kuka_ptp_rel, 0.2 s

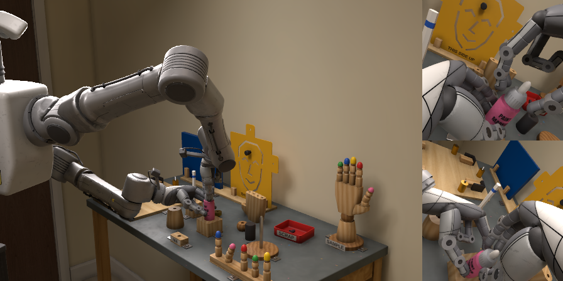R joints 28 115 -73 120 -28 10 110, 418 -461 948, 0 1 -100, 87 49 0, 33, tips 15 26 134, 26 75 135, 6 76 135, -11 45 65. L joints 54 -13 -91 71 -21 -44 160, 423 -455 893, -7 -90 -43, -100 8 0, 24, tips 15 -29 134, 25 -69 135, 7 -69 135, -11 -47 60. Torso joints 735. Base. Camera -908 -1233 1521, 84 48 -25, 49 -87 -2

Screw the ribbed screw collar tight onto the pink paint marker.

R: PTP_REL {A1 3.93, A2 -3.12, A3 -1.22, A4 -6.23, A5 2.24, A6 15.11, A7 -16.45}
R: GRIP(34.0)
R: SET_index({index_x 0.0, index_y 0.9, index_z 0.0})
R: SET_ring({ring_x 0.0, ring_y -1.3, ring_z 3.5})
L: PTP_REL {A1 0.01, A2 -0.02, A3 0.01, A4 -0.07, A5 0.03, A6 0.05, A7 0.01}
L: GRIP(8.9)
